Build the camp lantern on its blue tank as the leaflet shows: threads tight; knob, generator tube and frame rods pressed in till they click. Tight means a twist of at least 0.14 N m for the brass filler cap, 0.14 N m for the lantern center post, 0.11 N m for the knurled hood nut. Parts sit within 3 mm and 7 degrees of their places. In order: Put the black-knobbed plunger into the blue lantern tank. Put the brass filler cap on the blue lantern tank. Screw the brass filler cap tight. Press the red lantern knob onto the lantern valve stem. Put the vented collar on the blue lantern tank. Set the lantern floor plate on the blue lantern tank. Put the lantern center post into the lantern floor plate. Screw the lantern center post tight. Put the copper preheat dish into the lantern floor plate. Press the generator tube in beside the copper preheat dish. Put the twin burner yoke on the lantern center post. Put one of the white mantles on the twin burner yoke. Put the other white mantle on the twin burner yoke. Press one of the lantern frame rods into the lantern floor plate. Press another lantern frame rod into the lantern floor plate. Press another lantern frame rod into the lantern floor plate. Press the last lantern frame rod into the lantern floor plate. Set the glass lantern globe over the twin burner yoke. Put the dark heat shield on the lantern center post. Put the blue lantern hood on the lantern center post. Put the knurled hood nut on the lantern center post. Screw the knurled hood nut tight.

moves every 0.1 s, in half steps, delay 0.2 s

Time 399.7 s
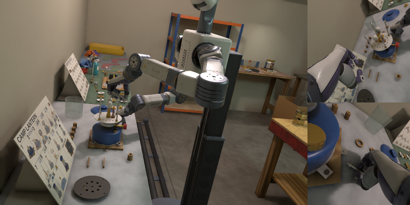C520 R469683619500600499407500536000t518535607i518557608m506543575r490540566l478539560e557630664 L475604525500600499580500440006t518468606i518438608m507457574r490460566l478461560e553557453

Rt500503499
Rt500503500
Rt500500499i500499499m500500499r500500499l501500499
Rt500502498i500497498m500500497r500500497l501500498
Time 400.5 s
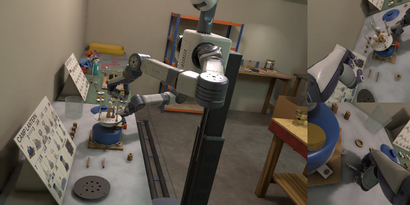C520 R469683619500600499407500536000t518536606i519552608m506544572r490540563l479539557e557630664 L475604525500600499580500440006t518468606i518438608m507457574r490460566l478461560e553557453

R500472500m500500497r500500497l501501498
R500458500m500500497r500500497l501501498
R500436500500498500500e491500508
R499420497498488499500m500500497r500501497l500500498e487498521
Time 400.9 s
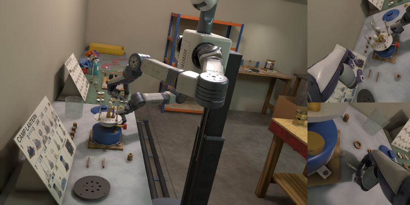C520 R469677619500600499407500536000t518536606i519552608m507544568r490540560l479540554e557630664 L475604525500600499580500440006t518468606i518438608m507457574r490460566l478461560e553557453

R497416495493468502500e481490544
R494420494491452503500m500500497l500501498e473482567
R494430494489442503500
R492438493485438499500m500501498r499501499l500501499
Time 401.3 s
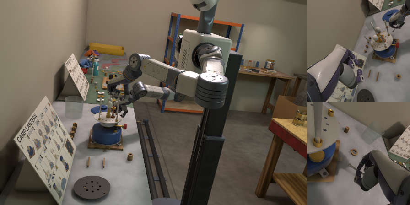C520 R469660618499600495401500516000t518536606i519552608m507544565r490541557l479540552e553628672 L475604525500600500580500440006t518468606i518438608m507457574r490460566l478461560e553558453

R492442493484436497500
R490442492482438496500
R487440489477440492500t500504498r500501499l500501499
R485440487471444486500
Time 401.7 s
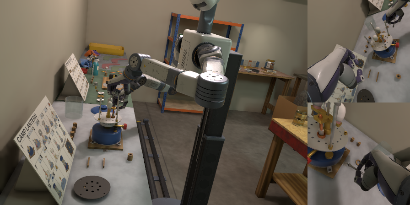C520 R467648616504599486404500472000t518536606i519552608m507545563r490542557l479541551e543620689 L475604525500600499580500440006t518468606i518438608m507457574r490460566l478461560e553558453

R482440485463450479500
R478446484458460473500
R475448481455470466500
R473454478452476461500
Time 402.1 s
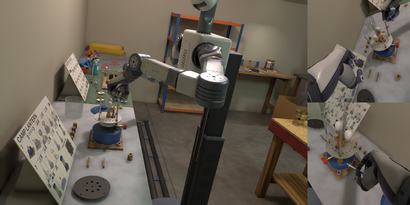C520 R465636612525592468420501440000t518536606i519552608m507545563r490543556l478542551e529612698 L475604525500600499580500440006t518468606i518438608m507457574r490460566l478461560e553558453

R473460478453484459500
R475466479453492457500
R479470476454494455500
R480472477455494453500
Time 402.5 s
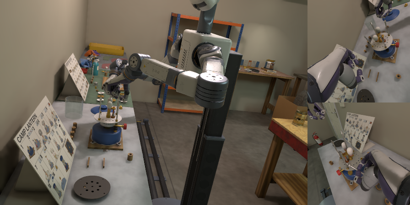C520 R461626607553566446429500430000t518536606i519552608m507545563r490543556l478542550e520613692 L475604525500600499580499440006t518468606i518438608m507457574r490460566l478461560e553558453

R480472477455494453500
R478474472456496454500
R472478457460496455500
R467486442465496461500
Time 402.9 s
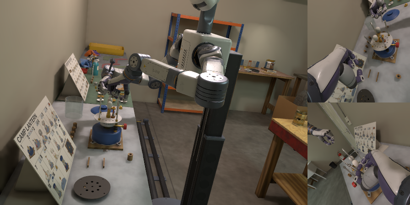C520 R457619601571525434432500427000t518536606i519552608m507545563r490543556l478542550e515617680 L475604525500600499580499440006t518468606i518438608m507457574r490460566l478461560e553558453

R460502430478496478500
R460520432492498491500
R472534453
R487538477
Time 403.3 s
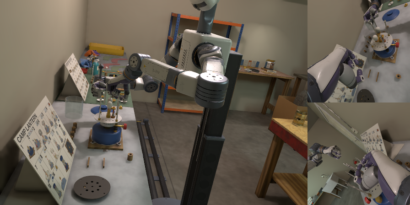C520 R450618588575499434434500425000t518536606i519552608m507545563r490543556l478542550e507617664 L475604525500600499580499440006t518468606i518438608m507457574r490460566l478461560e553558453

R496524494
R500508500
hold
hold
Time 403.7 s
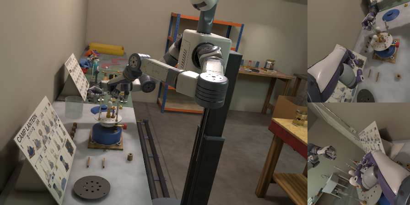C520 R448623585575499434434500425000t518536606i519552608m507545563r490543556l478542550e505617660 L475604525500600499580500440006t518468606i518438608m507457574r490460566l478461560e553558453

R499504496497502497500
R500508494493500496500
R501506496493500496500
hold
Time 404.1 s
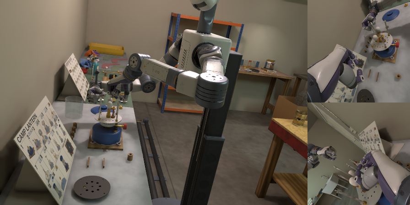C520 R448623584575497434434500425000t518536606i519552608m507545563r490543556l478542550e505617659 L475604525500600499580500440006t518468606i518438608m507457574r490460566l478461560e553558453

hold
hold
R500504500
R500510500
R500512500
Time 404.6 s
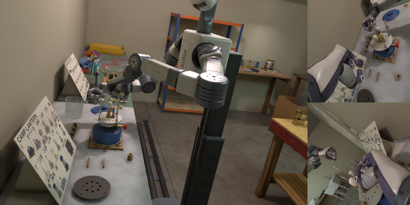C520 R448624584575495433433499425000t518536606i519552608m507545563r490543556l478542550e505617659 L475604525500600499580500440006t518468606i518438608m507457574r490460566l478461560e553558453

R500512500
R500510500
R500510500
hold
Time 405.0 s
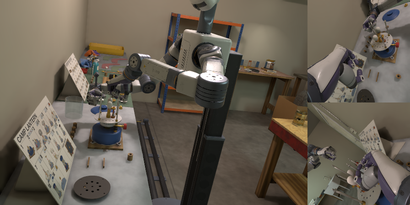C520 R448626584574495433433499425000t518536606i519552608m507545563r490543556l478542550e505617658 L475604525500600499580500440006t518468606i518438608m507457574r490460566l478461560e553558453

hold
R500500500
hold
Rt500503499
Rt500501500i500499499
Rt500499500i500501500
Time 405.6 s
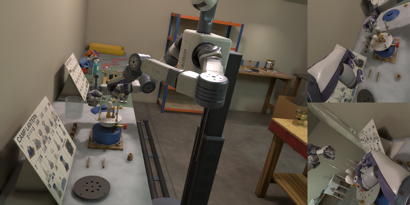C520 R448627584575495434433499425000t518536606i519552608m507545563r490543556l478542550e505617658 L475604525500600499580500440006t518468606i518438608m507457574r490460566l478461560e553558453

Rt500497500i500503500
Rt500494500i499505500
Rt499485501i498518500m500499505r500500503l500498504
Rt499490501i498516500m500498507r500499504l500499503
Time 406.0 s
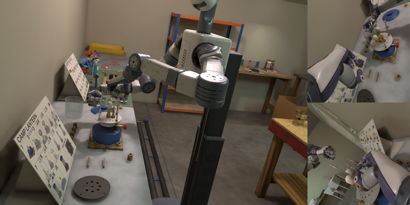C520 R448627584575495433433499425000t518535606i519554608m507545563r490543556l478542550e505617658 L475604525500600499580500440006t518468606i518438608m507457574r490460566l478461560e553558453

Rm500499509r500498507l501498506
Rr500499504l500499502
Rm500501504r500500504l501498503
Rr500500502l501499503
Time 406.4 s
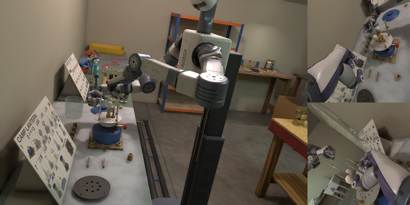C520 R448627584575495433433499425018t517523607i517570608m507543571r490541561l478540555e505617658 L475604525500600499580500440006t518468606i518438608m507457574r490460566l478461560e553558453

Rr500500502
Rr500500502
Rl500500501
Rr500499501
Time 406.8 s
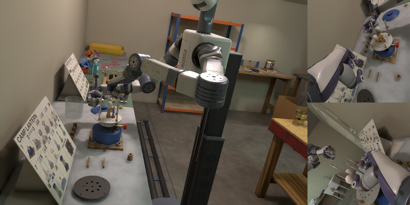C520 R448627584575495433433499425019t517523607i517571608m507544574r490541564l479539558e505617658 L475604525500600499580500440006t518468606i518438608m507457574r490460566l478461560e553558453

R497500501m500500501r500499501
R485502512
R472500527502500501500
R460492537508498509500
R457482540517496518500
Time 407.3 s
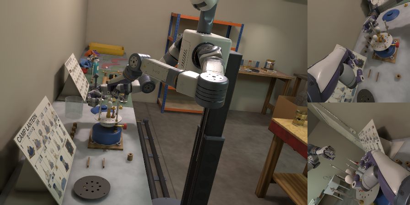C520 R446627586575495433433499425019t517523607i517571608m507544574r490540566l479539559e502615658 L475604525500600499580500440006t518468606i518438608m507457574r490460566l478461560e553558453

R468468532526492530500
R485458520533490541500
R496450511535490546500
R499450508535490546500
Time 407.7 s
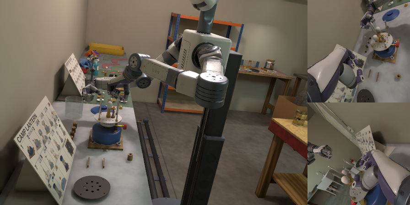C520 R439623593576516437436499423019t517523607i517571608m507544574r490540566l479539559e495609663 L475604525500600499580499440006t518468606i518438608m507457574r490460566l478461560e553558453

R503454503535490546500
R506456500535488547500
R513460498533488547500
R516460495530490548500
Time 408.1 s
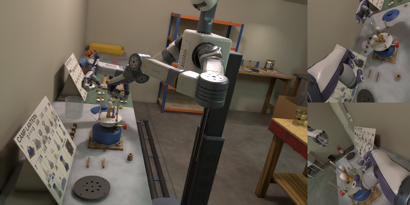C520 R439615595568555452442500418019t517523607i517571608m507544574r490540566l479539559e492603671 L475604525500600499580500440006t518468606i518438608m507457574r490460566l478461560e553558453

R522464491530490550500
R525466487530488550500
R526470485527490545500
R523472487524490542500
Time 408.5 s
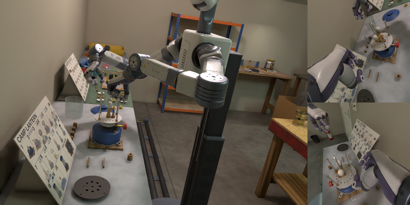C520 R442608594546584472449500414019t517523607i517571608m507544574r490540566l479539559e490598676 L475604525500600499580500440006t518468606i518438608m507457574r490460566l478461560e553558453

R518480489518492534500
R513486492511494523500
R508494496506498513500
hold
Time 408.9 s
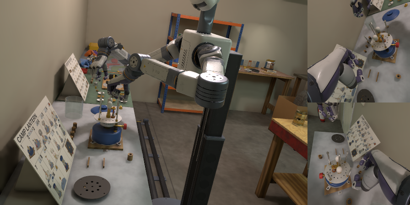C520 R445604593522597489455500411019t517523607i517571608m507544574r490540566l479539559e488595678 L475604525500600499580500440006t518468606i518438608m507457574r490460566l478461560e553558453

hold
hold
Rt500499501i499501502
Rt501494508i498508510
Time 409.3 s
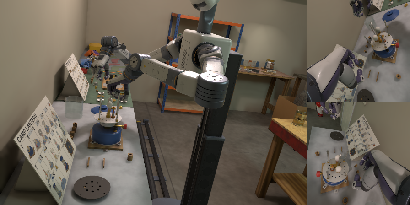C520 R446603592518598491455500411019t517523607i517571608m507544574r490540566l479539559e488595678 L475604525500600499580500440006t518468606i518438608m507457574r490460566l478461560e553558453

Rt501483516i498521516
Rt501472515i499528513
Rt499472508i501522506
Rt499481501
Rt498492499i501505499
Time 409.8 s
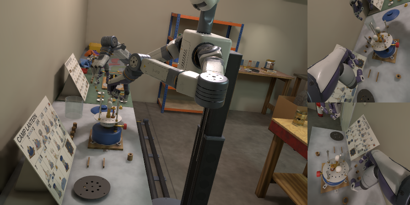C520 R446603592519598491455500411054t518501624i514597625m507544574r490540566l479539559e488595678 L475604525500600499580500440006t518468606i518438608m507457574r490460566l478461560e553558453

Rt498497499i500503499
hold
hold
hold
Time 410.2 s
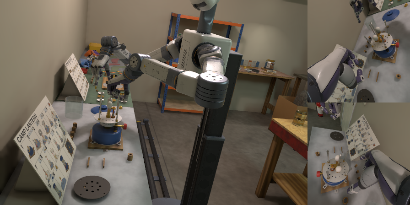C520 R446603592519598491455500411072t515488623i515606624m507544574r490540566l479539559e488595678 L475604525500600499580500440006t518468606i518438608m507457574r490460566l478461560e553558453

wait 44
R502508494t500515502i500485502
R502516488t500517502i500482502
R503520484t500516501i500485501
R501520484t500511500i500489500
R501518484t500511500i500489500
